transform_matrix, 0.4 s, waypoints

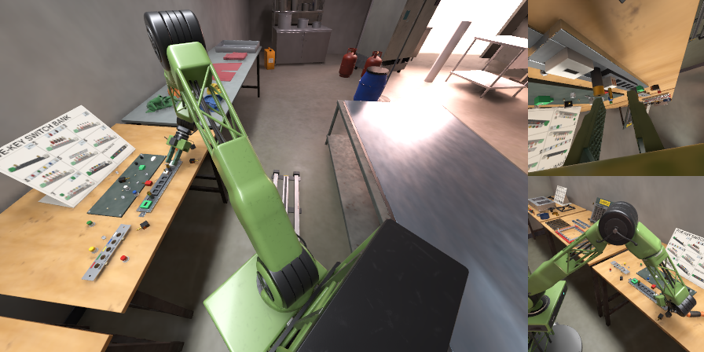R 798 53 59, -29 75 -60, -94 -35 0, 32. Base. Camera -2 141 676, 50 -46 -74, -68 -74 0
matrix: 0.210 -0.935 -0.285 0.798 -0.558 -0.354 0.751 0.053 -0.803 0.001 -0.596 0.059; gripper: 0.032
base: 0.000 0.000 0.000

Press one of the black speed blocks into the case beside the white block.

matrix: -0.157 -0.962 0.222 0.805 -0.569 0.272 0.776 -0.020 -0.807 -0.004 -0.590 0.046
